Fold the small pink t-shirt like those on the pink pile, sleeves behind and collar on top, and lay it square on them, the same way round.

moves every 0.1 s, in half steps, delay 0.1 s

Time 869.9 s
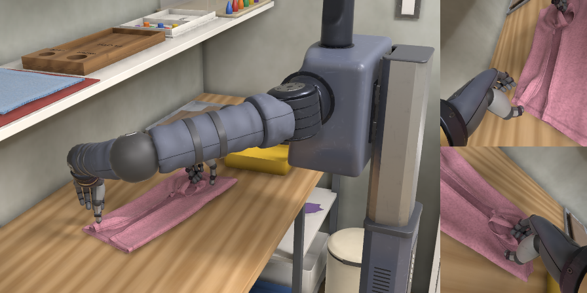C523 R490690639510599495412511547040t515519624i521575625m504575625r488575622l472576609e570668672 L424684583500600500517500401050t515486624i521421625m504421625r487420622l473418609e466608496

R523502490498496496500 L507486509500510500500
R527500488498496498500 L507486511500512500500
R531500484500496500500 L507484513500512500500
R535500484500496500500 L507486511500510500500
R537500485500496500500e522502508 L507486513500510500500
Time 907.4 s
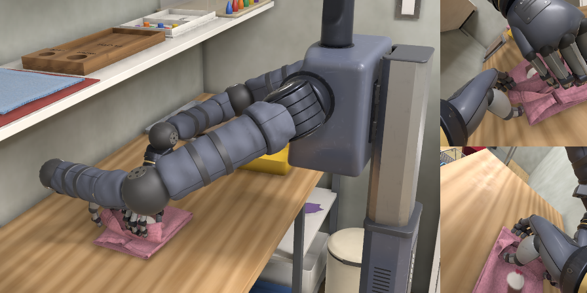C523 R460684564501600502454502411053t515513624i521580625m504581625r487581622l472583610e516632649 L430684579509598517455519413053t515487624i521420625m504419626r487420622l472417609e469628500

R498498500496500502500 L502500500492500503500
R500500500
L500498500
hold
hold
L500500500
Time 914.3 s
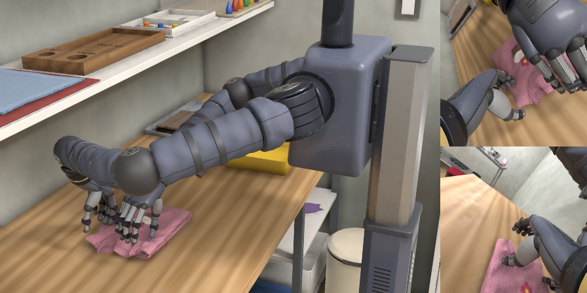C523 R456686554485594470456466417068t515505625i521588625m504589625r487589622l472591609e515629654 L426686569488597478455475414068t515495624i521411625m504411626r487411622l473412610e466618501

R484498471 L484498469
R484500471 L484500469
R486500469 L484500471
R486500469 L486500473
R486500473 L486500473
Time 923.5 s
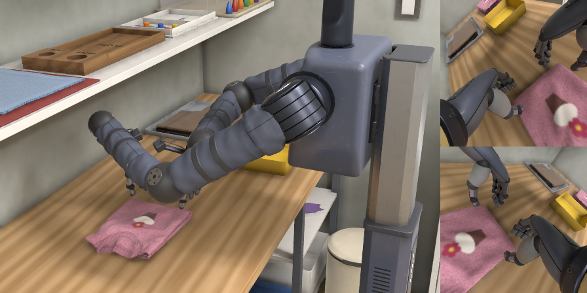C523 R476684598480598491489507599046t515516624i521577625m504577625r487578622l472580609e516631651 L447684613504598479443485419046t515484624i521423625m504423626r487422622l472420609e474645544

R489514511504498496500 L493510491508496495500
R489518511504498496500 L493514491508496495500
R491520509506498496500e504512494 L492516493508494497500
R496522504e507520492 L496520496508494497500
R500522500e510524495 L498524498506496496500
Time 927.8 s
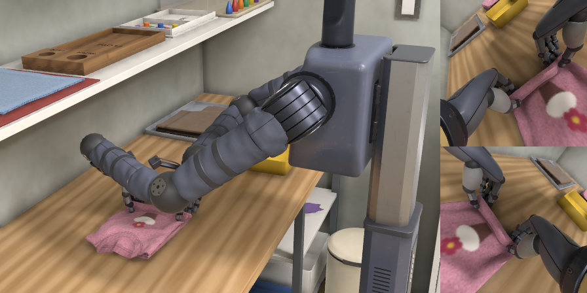C523 R474694597483598490487507599007t516532625i522556626m503552626r487548622l472553610e520640648 L444695608508599485447491416009t515470625i521445627m504448627r487449622l472447610e476649540

Rt500510498i499495498m500498499 Lt501483496i499510497m500505497
Rt500519494i499491496m500496497 Lt501476492i498513495m500506496
R500506498t501527491i498487495m500494496 Lt502475491i498514494
Rt501526491 Li499514494m501508496
L498506500t502477492
hold
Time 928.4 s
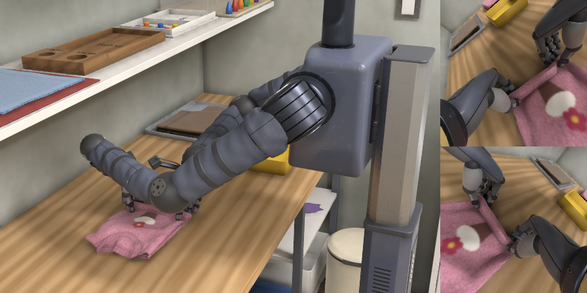C523 R474694597483598491487507599003t516535625i520554626m503551626r487547622l472549610e519640648 L444695608508598485447491416004t515467624i521447626m504449626r487453622l472451610e476649540

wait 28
R500500498 L498500500
R500494498 L498494500
R502486498 L498486500
R502478498i500485494 L500478500
R504470498t502524491 L502470500
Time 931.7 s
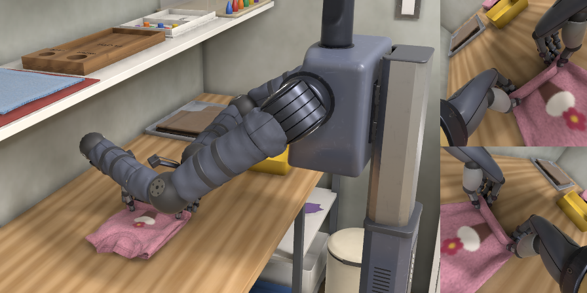C523 R474693597483598491487507599003t516535625i520555627m503551626r487547622l472549610e519640648 L443693608508598485447491416004t516467625i522447626m505449626r487453622l472451610e476649539

R504466498e487472507 L504466500
R504466500500498500500e481458511 L504466498500498500500
R506466500e483458511 L504466500
R508468503500498500500e485460511 L504468500500498500500
R508468503500496500500e487462513 L506468500500496500500
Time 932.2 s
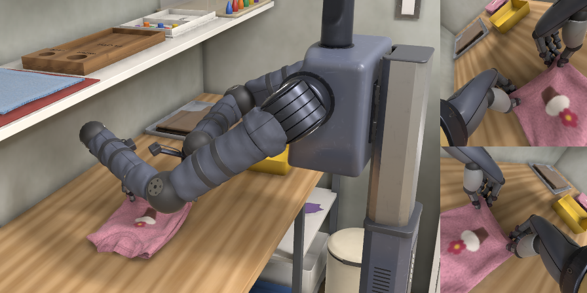C523 R475684597483598491486507599003t517535625i523554626m503552626r487547622l472549610e516632650 L444685608508598485448492415004t515467625i522447626m505449626r487453622l472451610e475648538

R510470503e489466511 L508470501
R510474503500498498500e493472510 L508474499500498500500
R508480503e495478508 L506480498
R506486502e496484504 L504488500500498500500
R504494502500498500500 L502494502
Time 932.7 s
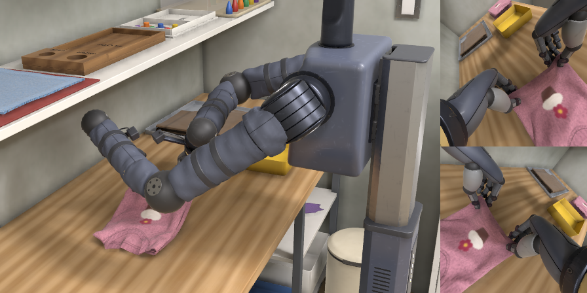C523 R477677598484598490484507598003t517535625i523554626m503552626r487547622l472549610e513624652 L446678607509599485449492414004t515467625i522447626m505449626r487453622l472451610e474647536

hold
hold
hold
B499500499
B493500490
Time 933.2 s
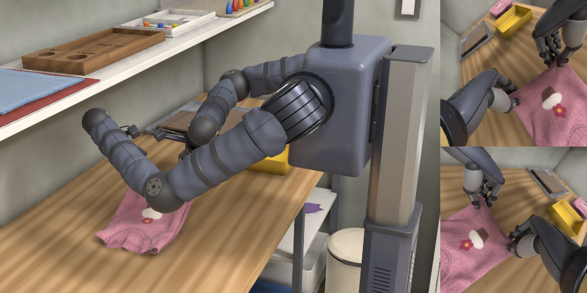C523 R477676598484598490483507598003t517535625i523554626m503552626r487547622l472549610e513623653 L447677608509599485450492414004t515467625i522447626m505449626r487453622l472451610e474647536

B482500475
B469501457
L510494501 B459502443
R510494501 L510494503 B454503435
B453503434
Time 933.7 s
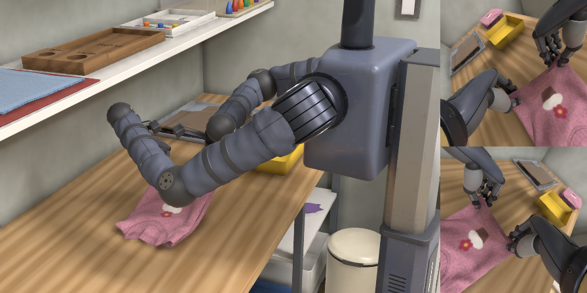C523 R494676605483598492497507600003t516535625i523554626m503552626r487547622l472549610e533623654 L465677619507599484439492422004t516467625i522447626m505449626r487453622l472451610e481647543

R500500500500502500500 B455503439
R496502498 B461502449
B472501463
L496500498 B485501480
hold
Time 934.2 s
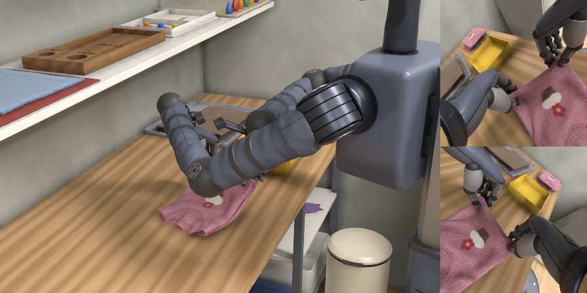C523 R520676610481598496517507598003t516535625i523554626m503552626r487547622l472549610e570623651 L495676630503599483425491435004t516467625i522447626m505449626r487453622l472451610e496647554

R492504501 L492506501
hold
R502498498500498500500
hold
hold
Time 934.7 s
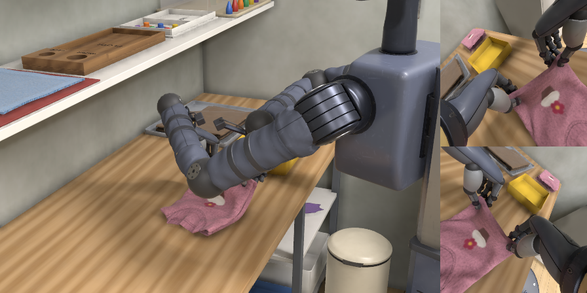C523 R520676611482598496517507598003t516535625i523554626m503552626r487547622l472549610e571623651 L494677630503599483425492435004t516467625i522447626m505449626r487453622l472451610e496647554

hold
R498502500
hold
hold
hold
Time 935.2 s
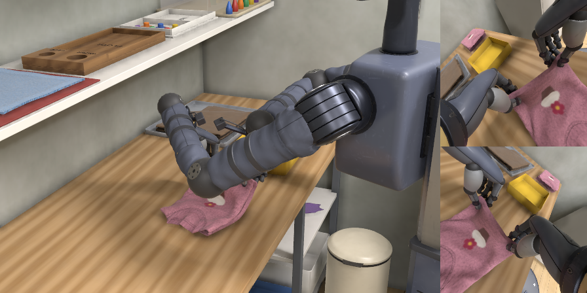C523 R520676611482598496517507598003t516535625i523554626m503552626r487547622l472549610e572623651 L494677630503599483425492435004t516467625i522447626m505449626r487453622l472451610e497647554

hold
R502494500 L500494500500498500500
R504488500500498500500e500486506 L502486498
R508482501502496500500e497478508 L504480496500496500500
R508478501502496500500e497476508 L504478494502494500500
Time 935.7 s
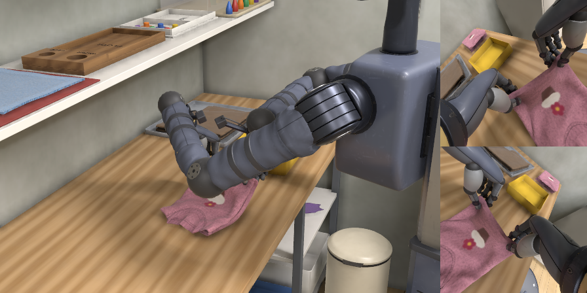C523 R520675611482598496516507599003t516535625i523554626m503552626r487547622l472549610e571622651 L494675630504599483425492434004t516467625i522447626m505449626r487453622l472451610e496647553

R508474501500496498500e497472508 L504474494502494498500
R510472501500494498500e499470510 L502470494500494498500
R512468503502494500500e499468510 L502466494500492500500
R514466503502494500500e499464510 L504462494502490500500
R514462503502492498500e501460512 L506460494502490498500
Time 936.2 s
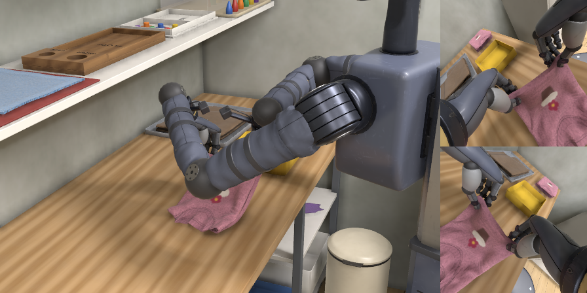C523 R523667611482598496511506599003t516535625i523554626m503552626r487547622l472549610e571614654 L495667628505599485430493429004t516467625i522447626m505449626r487453622l472451610e495647551

R514460503502492498500e501458512 L507458492502488498500e487488487
R512458503502490498500e503458510 L505456490502488498500e479480480
R510456505502490498500e505458510 L503456490502488498500e481482483
R508456505502488498500e505458510 L503456490502486498500
R506458506502488498500e507450509 L501456490502482498500e496498496
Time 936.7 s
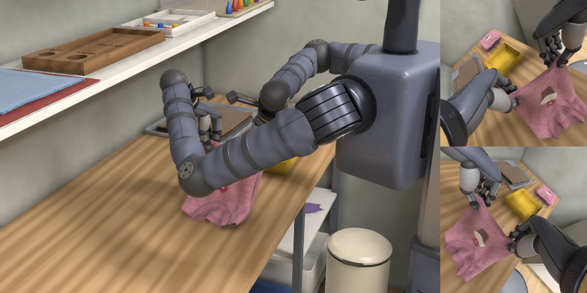C523 R526656612484599497502504600003t516535625i523554626m503552626r487547622l472549610e572603657 L497656626508599488438496422004t516467625i522447626m505449626r487453622l472451610e492644548

R503458508504484498500e509438509 L499458490502482498500e493494485
R501458508504482500500e513430509 L499460490504480498500
R501458510504480500500e518430507 L497462488504480498500
R499460512504480498500i497487495e522428508 L495462488504480498500
R499462514504480498500e524434506 L495464490502478500500
